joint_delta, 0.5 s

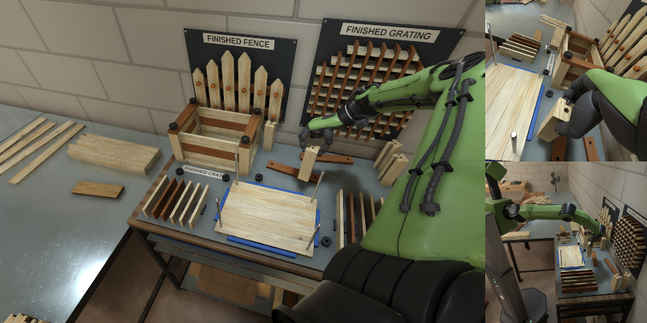R joints -51 107 65 48 95, 428 -544 1053, -8 17 -98, 91 41 0, 33, tips 15 22 124, 24 70 125, 7 71 125, -10 42 56. Torso joints 822. Base. Head -35 47. Camera 115 -46 1577, 56 -39 -73, -58 -82 0

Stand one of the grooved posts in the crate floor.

R499499503495498485t501514497i499492498m500494498r500500500 T510 B500500500
